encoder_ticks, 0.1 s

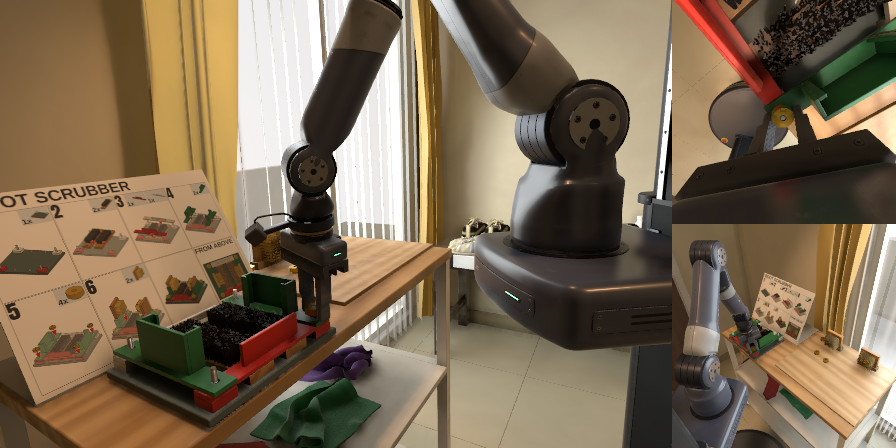R joints 1 46 107 -14 27 155, 433 -34 54, 2 -11 -99, 59 -80 10, 28. Torso joints 536. Base. Camera 417 586 314, -4 -98 -20, -100 5 -6
2063,2568,3261,1887,2356,3810,28,536,0,0,2048

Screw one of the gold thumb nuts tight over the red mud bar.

2056,2570,3263,1860,2330,3930,41,536,0,0,2048
